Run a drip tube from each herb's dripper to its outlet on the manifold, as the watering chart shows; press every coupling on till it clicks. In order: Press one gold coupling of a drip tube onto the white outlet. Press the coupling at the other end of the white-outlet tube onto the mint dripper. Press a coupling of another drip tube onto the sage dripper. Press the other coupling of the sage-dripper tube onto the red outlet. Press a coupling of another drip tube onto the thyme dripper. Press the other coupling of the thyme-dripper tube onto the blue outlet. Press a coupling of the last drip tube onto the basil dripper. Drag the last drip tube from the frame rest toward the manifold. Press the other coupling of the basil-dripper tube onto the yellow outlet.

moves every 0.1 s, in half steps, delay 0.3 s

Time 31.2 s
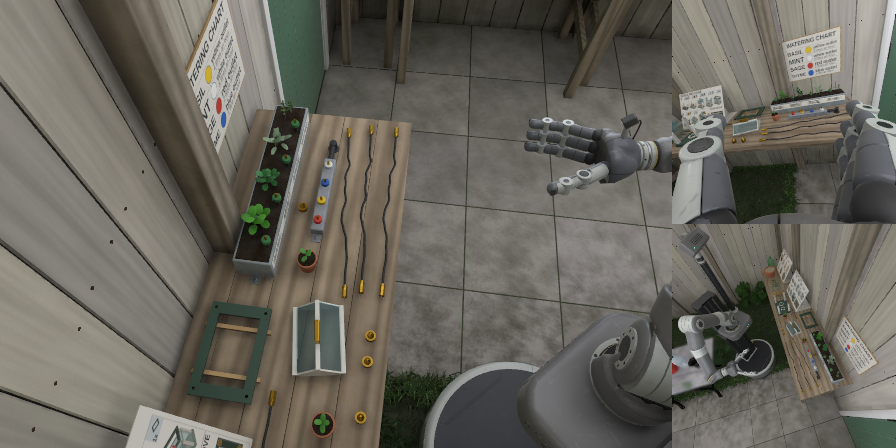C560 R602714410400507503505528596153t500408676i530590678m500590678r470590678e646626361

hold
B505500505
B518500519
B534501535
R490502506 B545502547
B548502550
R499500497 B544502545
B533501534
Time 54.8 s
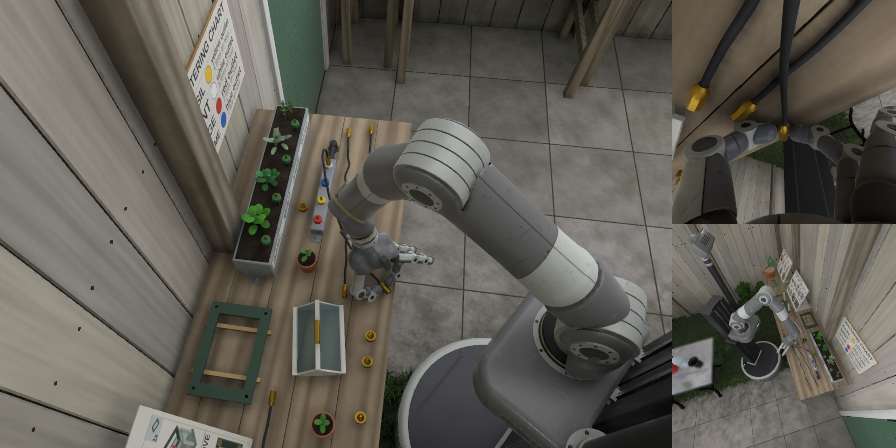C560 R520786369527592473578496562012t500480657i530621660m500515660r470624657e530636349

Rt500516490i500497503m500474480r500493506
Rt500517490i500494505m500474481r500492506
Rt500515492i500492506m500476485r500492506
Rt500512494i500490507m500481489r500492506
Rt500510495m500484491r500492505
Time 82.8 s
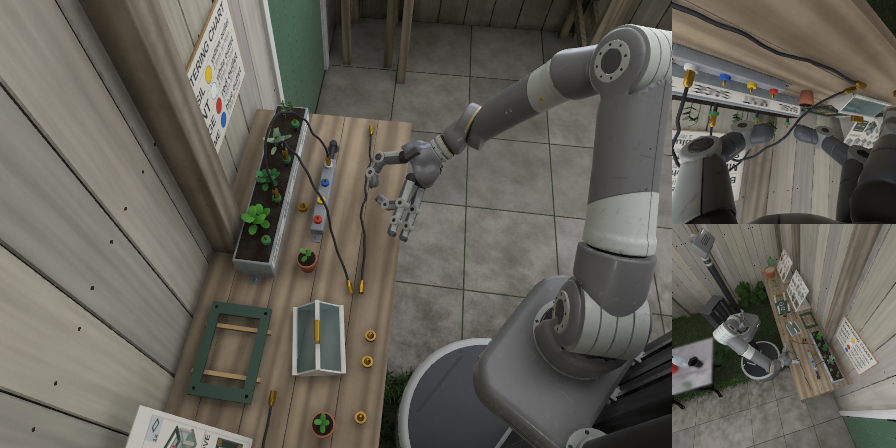C560 R514755416421556473536506407024t500476658i530625657m500522660r470624657e606635393

R476510417511466488500e453484482
R475512422511466488500e446484481
R477512427511464488500e442486481
R483514433510464487500e445490480
R488514440511466488500
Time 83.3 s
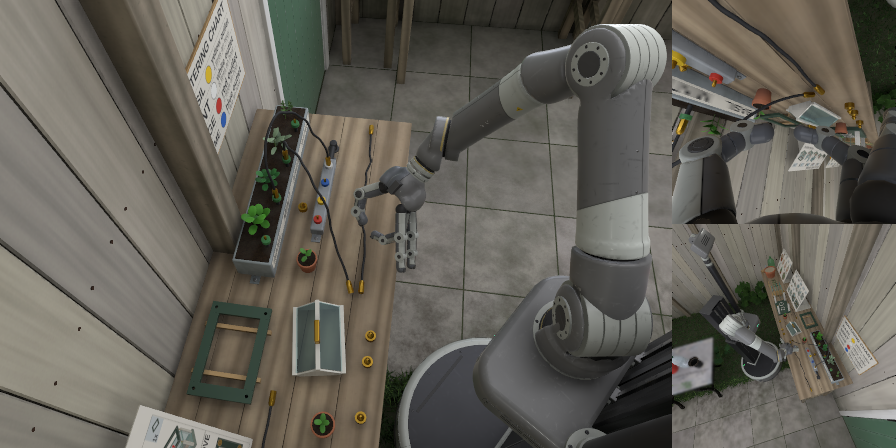C560 R508759390442568455568510428024t500476658i530625657m500522660r470624657e591629387

R489514446511466488500
R487514454511464488500
R486516460511464488500
R485516466513466489500
R484516472513466489500
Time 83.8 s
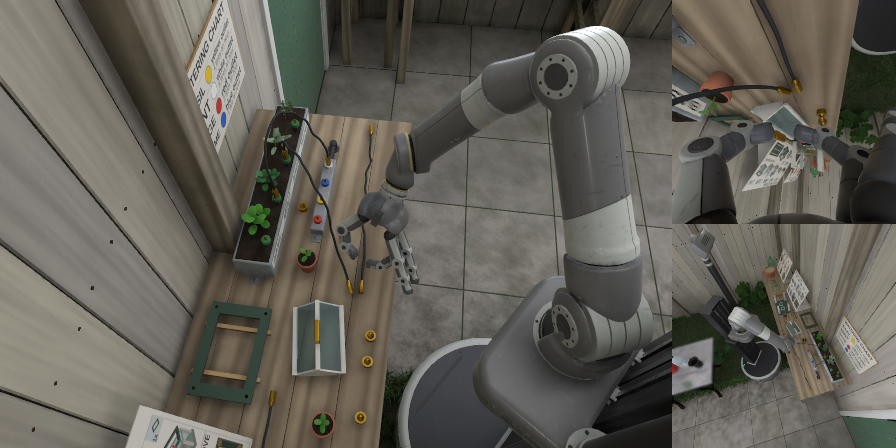C560 R505763374467579448589508455024t500476658i530625657m500522660r470624657e576627382

R482516478513466489500
R479516484513466489500
R480514486513466489500
R481516489513464489500
R480516491513464489500e449518480
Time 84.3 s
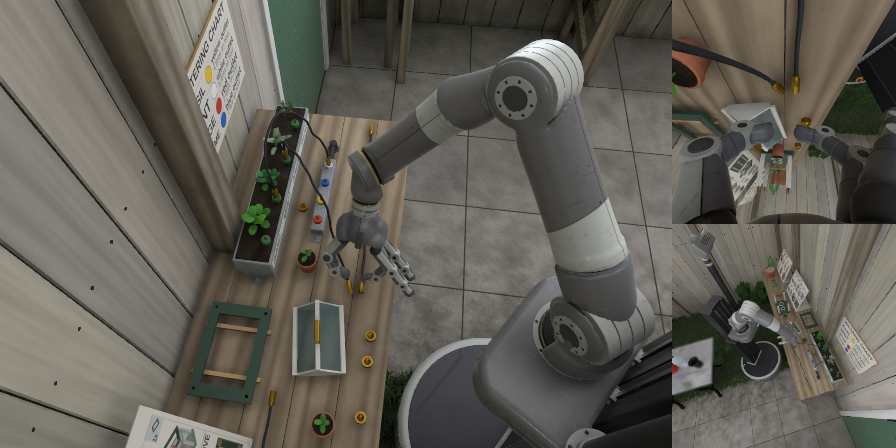C560 R501768367492587451599502488024t500476658i530625657m500522660r470624657e560629376

R481516494513466489500
R483512493512470491500
R485510494511474493500
R490508497507480495500
R494506499505488496500
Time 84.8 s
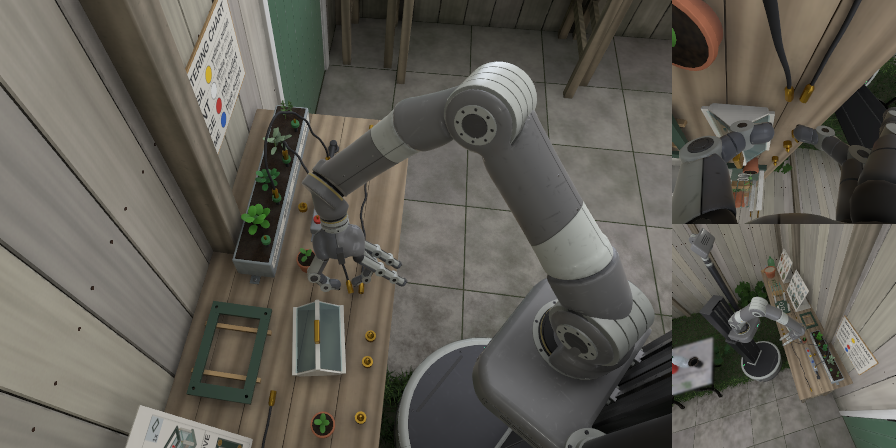C560 R496772365515591462598492520024t500476658i530625657m500522660r470624657e546633370

R498502499504494498500
hold
hold
hold
R502504504504494505500
